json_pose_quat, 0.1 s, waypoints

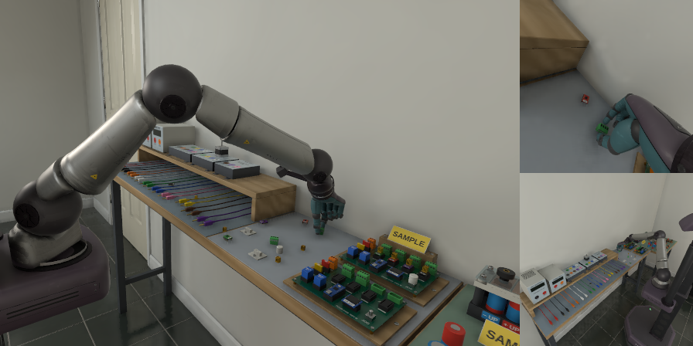R 658 -227 22, 5 2 -100, 96 29 6, 9, tips 15 30 125, 15 64 125, 7 43 74, -10 40 66, -21 39 59. Base. Camera -24 -720 375, 65 72 -24, 75 -66 6
{"arm": {"position": [0.658, -0.227, 0.022], "rotation": [0.015, 0.596, 0.803, 0.024], "gripper": 0.009, "thumb": [0.015, 0.030, 0.125], "index": [0.015, 0.064, 0.125], "middle": [0.007, 0.043, 0.074], "ring": [-0.010, 0.040, 0.066], "little": [-0.021, 0.039, 0.059]}, "base": [0.000, 0.000, 0.000]}

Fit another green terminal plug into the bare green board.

{"arm": {"rotation": [0.016, 0.599, 0.800, 0.020], "gripper": 0.001, "thumb": [0.015, 0.036, 0.125], "index": [0.015, 0.060, 0.126], "middle": [0.007, 0.043, 0.073], "ring": [-0.010, 0.040, 0.065]}}
